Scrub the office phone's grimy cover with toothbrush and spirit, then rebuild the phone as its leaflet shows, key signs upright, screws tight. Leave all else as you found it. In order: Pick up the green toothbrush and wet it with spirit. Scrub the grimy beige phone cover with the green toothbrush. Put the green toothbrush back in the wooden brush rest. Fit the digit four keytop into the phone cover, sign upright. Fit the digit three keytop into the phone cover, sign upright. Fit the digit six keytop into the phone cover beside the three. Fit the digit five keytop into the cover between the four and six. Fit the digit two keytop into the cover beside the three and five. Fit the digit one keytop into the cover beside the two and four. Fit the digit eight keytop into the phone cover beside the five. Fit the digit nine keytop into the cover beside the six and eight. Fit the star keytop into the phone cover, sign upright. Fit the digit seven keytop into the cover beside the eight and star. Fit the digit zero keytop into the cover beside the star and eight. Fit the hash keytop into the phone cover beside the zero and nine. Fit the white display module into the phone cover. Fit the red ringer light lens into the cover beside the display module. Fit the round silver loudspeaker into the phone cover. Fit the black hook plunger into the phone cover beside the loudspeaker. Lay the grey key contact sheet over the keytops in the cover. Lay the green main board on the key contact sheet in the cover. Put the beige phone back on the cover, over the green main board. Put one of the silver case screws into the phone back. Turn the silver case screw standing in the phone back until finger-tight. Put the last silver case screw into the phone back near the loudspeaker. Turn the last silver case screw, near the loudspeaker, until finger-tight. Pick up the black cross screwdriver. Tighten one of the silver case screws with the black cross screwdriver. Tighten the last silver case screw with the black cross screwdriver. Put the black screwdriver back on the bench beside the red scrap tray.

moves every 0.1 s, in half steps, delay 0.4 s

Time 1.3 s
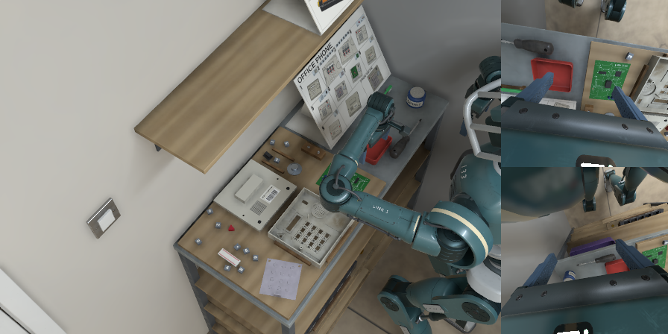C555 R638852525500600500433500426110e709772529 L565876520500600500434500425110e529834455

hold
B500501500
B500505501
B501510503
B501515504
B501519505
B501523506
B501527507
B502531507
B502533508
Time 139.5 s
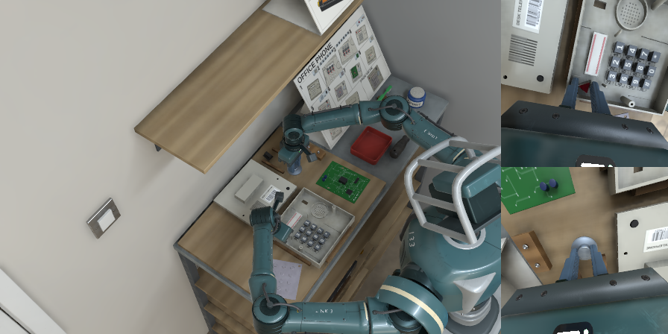C555 R504902525501600500439501421022e577833520 L490901463519594528581501441023e484837373

R544462405498500498500e528460512 L493488417495552523500
R552486390e523470509 L493498409494558521500
R553502382e512478502 L491500404492562521500
R550520390e499488496 L491500406490564520500
R544542407e491502494 L493502407488562518500
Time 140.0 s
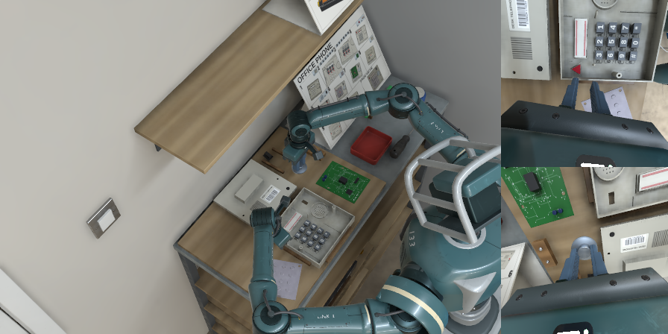C555 R508887514500600501439501421022e581822522 L489893452515596522564508423023e484832367

R530552433 L492502410487560516500
R516544464 L491502414487556514500
R505528487498500500500 L494506431488546510500
R501512496 L498512459493528505500
R500504500 L500514482496514501500
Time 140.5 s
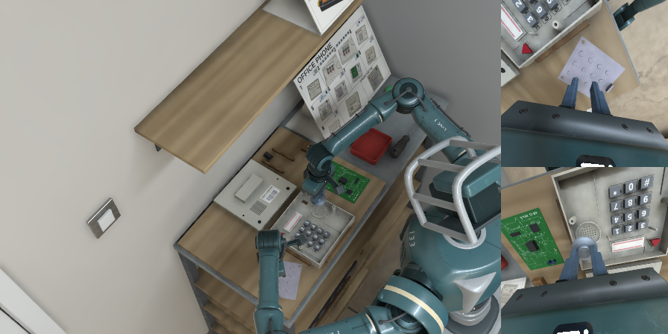C555 R521892486501600501439501421022e584817523 L486893426505600508509508401023e487830348

L499508494
hold
hold
hold
R496504501
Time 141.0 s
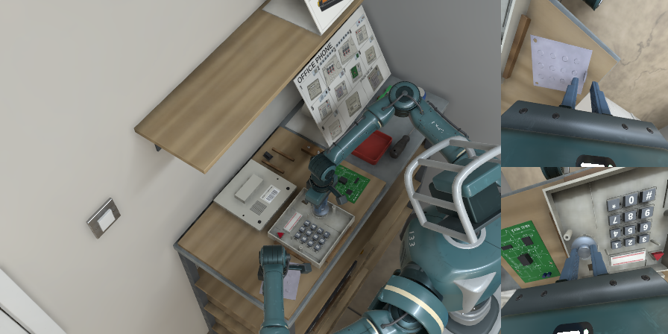C555 R522898483501600500439501421022e582820522 L485895413500600500478500402023e491832338

R493510503
R495512503
R498510502
R500506500
R500506500
R500506500
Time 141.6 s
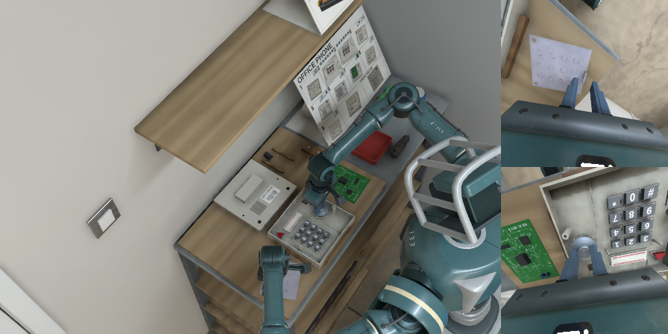C555 R521899483501600500439501421022e581821522 L485895413500600500479500402023e491832339

R500504500
R500502500
hold
hold
R500500500500500500510
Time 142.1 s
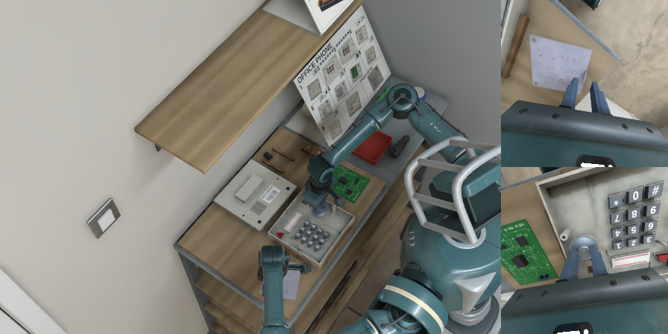C555 R521901484501600500439501421022e581823522 L485895413500600500479500402023e491832339

R500500500500500500508
hold
hold
R500496500
R497480504502500502500
R492466511
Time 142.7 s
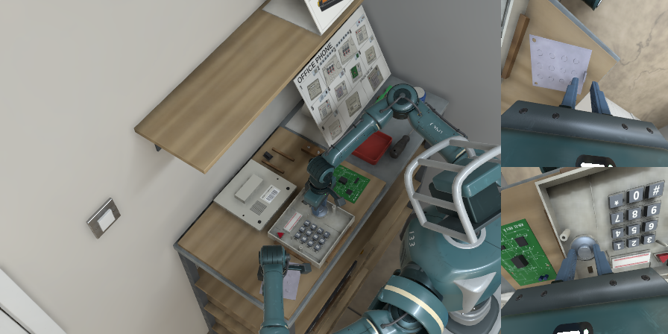C555 R521901484501600500439501421031e581823522 L485895413500600500479500402023e491832339

R475466532505502503500
R455476558507506508487e501486496
R440488579510506510500
R429496595512508513500
R426502601513508515500
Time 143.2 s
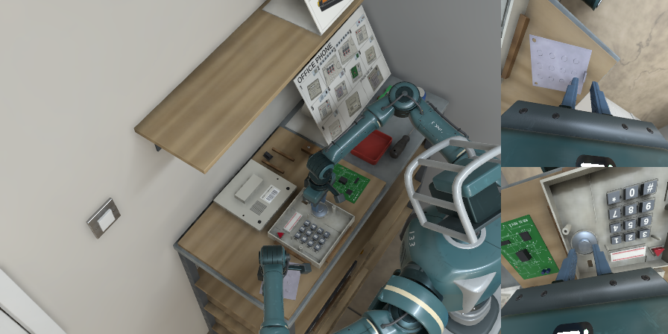C555 R520896485500600501439501421030e582821522 L485895413500600500479500402023e491832339

R425502603513508515500e478518487
R423500604513508515500e474518480
R421500602513508515500e467526473
R424500599513508515500
R432500590513506515500
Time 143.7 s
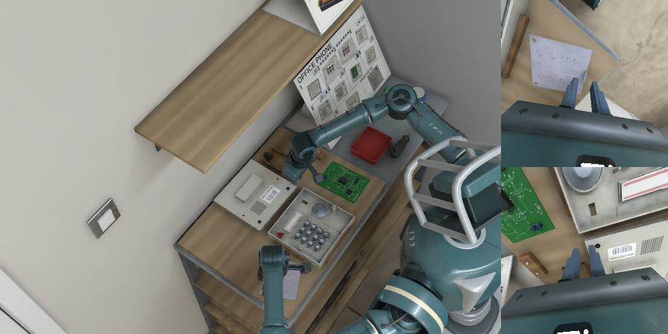C555 R502894509490599512433502425017e580822521 L485895413500600500479500402023e491832339

R449500569510504512500
R467502542507504508500
R483502521
hold
hold
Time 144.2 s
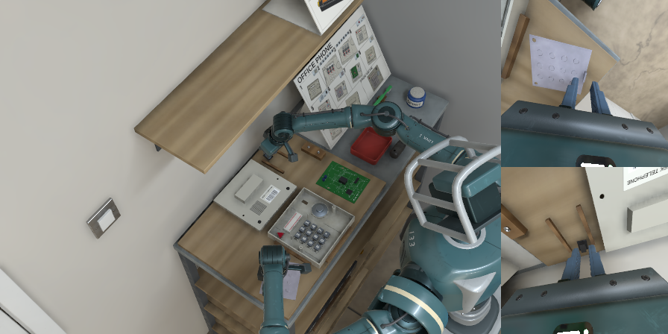C555 R484894536479595523428501430017e570830513 L485895413500600500479500402023e491832339

hold
R502516498500500500506
R507532497500502500500
R507536497
R502528498
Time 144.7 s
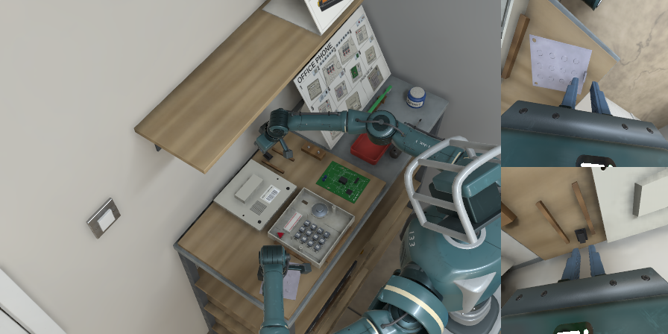C555 R481894540477594525427501431017e566834508 L485895413500600500479500402023e491832339

R500518500
R500508500
R500502500
R500500500500500500485
hold
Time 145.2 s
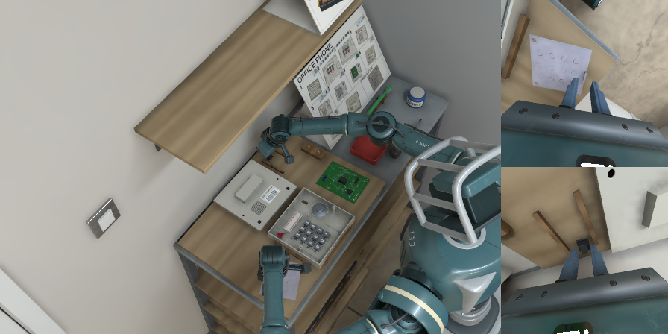C555 R482901539478594525427501432023e567837509 L485895413500600500479500402023e491832339

hold
R500500500
R500498500
R500480500500500500496
R500460498
